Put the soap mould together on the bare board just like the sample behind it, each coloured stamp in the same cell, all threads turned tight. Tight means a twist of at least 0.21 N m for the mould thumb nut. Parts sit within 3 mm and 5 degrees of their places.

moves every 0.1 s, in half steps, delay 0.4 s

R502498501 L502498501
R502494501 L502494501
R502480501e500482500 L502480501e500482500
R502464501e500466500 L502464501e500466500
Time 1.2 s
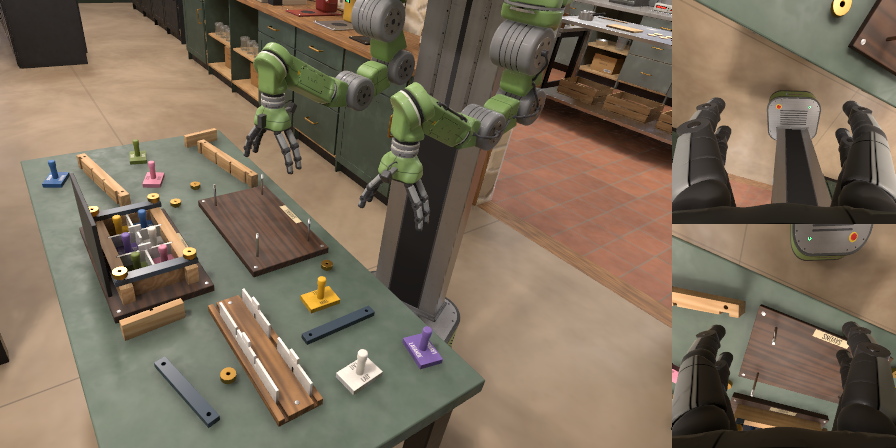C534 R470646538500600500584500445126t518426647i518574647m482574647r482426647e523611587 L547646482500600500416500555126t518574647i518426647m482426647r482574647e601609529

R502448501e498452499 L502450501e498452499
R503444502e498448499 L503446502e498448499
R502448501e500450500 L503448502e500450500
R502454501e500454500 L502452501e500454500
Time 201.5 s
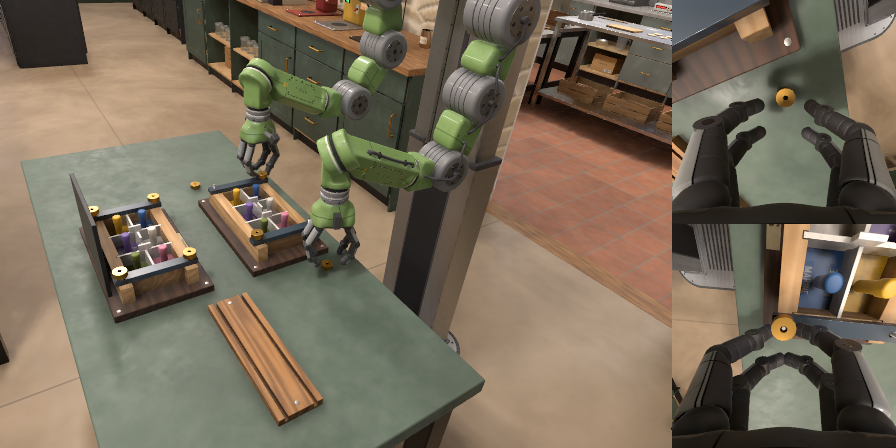C534 R460656540499600500424499435019t518483646i518518647m482505642r482494642e522616581 L511665460501600500597499524044t519530647i518470647m482470647r482530647e574623498

Ri498473488
R508498496i498473488
Ri498473488
Ri498473488
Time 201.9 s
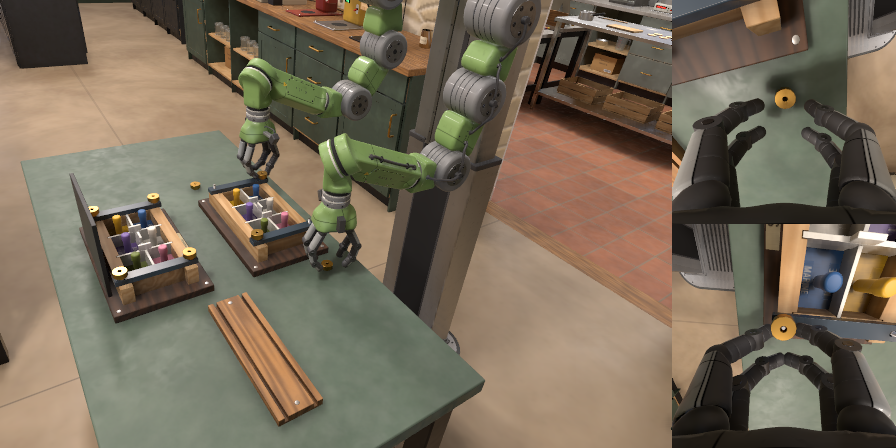C534 R460656540499600500423499436019t518483646i518518646m482505642r482494642e522616581 L511667459500600500595500532044t519530647i518470647m482470647r482530647e575623498

Ri498473488
Ri498473488 L504500498
Ri498473488
Ri498473488 L504500498
Ri498473488
Ri498473488
Ri498473488
Ri498473488
Ri498473488
Ri498473488
Ri498473488
Ri498473488
Rt500510497i499484494m500493497r500507497
Rt500501500i500498500m500499500r500501500
Rt500499500i500501500m500501500r500499500
Rt500499500i500501500m500501500r500499500
Rt501498499i500501499m500502499r500498499
Rt501498500i500501500m500502500r500498500
Rt501494500i500504500m500511502r500489502
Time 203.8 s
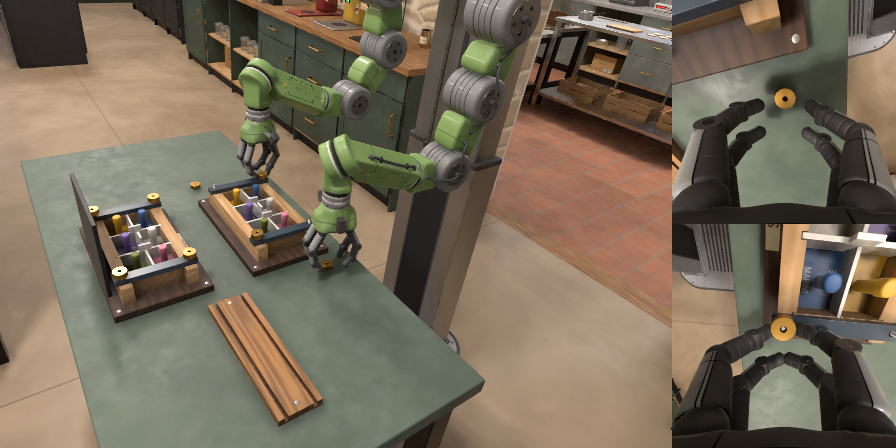C534 R460656540499600500423499436022t518481647i518519647m482506643r482494643e522616581 L511667459501600500595499532044t519530647i518470647m482470647r482530647e575623498

Ri500504499m500513503r500487503
Rt500497500m500513503r500487503
Ri500501499m500509502r500492502
Rt500501500r500495502
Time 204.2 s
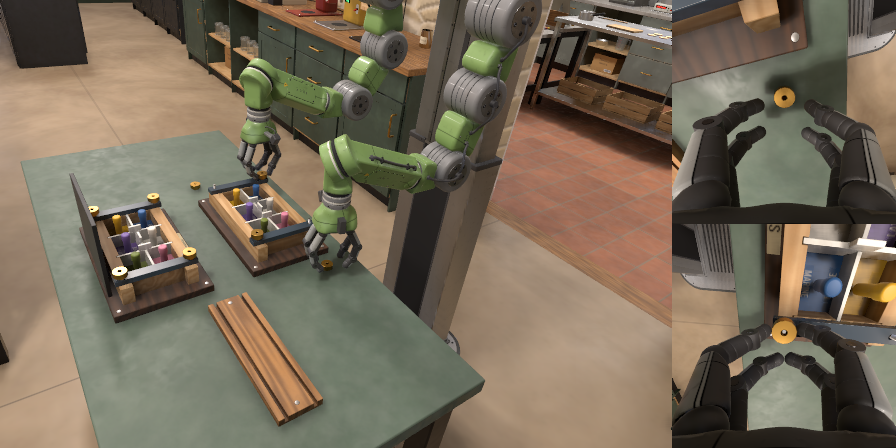C534 R461656539500600500424499435027t518479646i518522647m482508642r482491642e522616581 L512667459501600500595500532044t519530647i518470647m482470647r482530647e575623498

Rm500503501
hold
Rr500499500
hold
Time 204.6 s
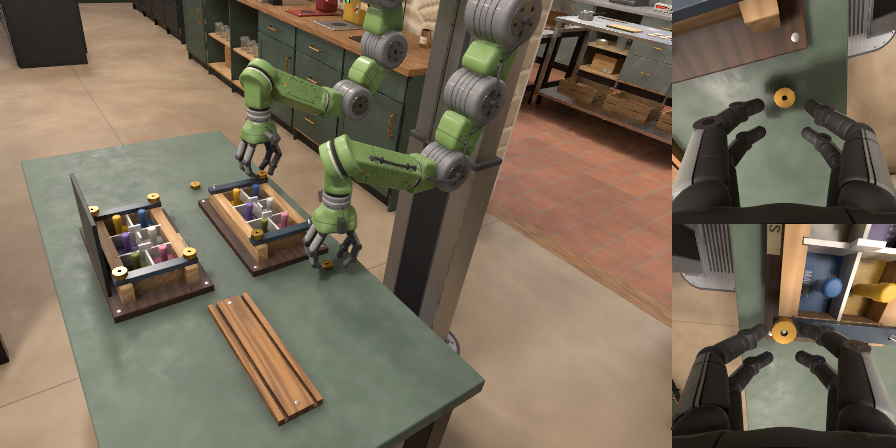C534 R461656539500600499424499435035t519475647i518525646m482522646r482478646e522616581 L512667459501600500595500532044t519530647i518470647m482470647r482530647e575623498

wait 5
R492494504500480500500t500499500i500501500m500502500r500498500 L503504502t500499500m500501500
R484492506500454500500 L502512504t500495499i500506499m500507499r500494499
R485494497500426500500 L502522504t500497500i500502500m500503500r500498500
R494498484502408501500 L502528501499502502500t500496499i500505499m500505499r500495499
R501502481502414501500 L502524501t500501500i500500501m500499500r500500501
R505504486500436500500t500503500i500498500m500497500r500503500 L503516502t500497500i500502500m500502500r500498500
